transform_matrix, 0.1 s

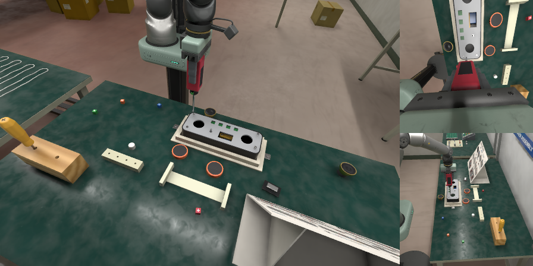R 413 320 239, 0 -1 -100, 100 1 0, 42. Base. Camera 888 486 550, -63 -18 -76, -34 94 6
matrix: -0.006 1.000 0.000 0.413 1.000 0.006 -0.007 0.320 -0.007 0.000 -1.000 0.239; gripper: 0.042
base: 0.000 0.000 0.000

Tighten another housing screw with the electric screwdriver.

matrix: 0.006 1.000 0.002 0.400 1.000 -0.006 -0.005 0.319 -0.005 0.002 -1.000 0.233; gripper: 0.032
